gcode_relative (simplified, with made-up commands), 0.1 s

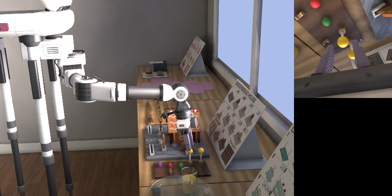R 755 -373 898, 16 -6 -98, 32 95 0, 36. Base. Camera 589 -1731 1529, 0 95 -30, 100 -1 -4

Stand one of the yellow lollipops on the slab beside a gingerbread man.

G91 G1 X-0.1 Y0.2 Z-7.1 A0.0 B0.2 C0.0 S36.4
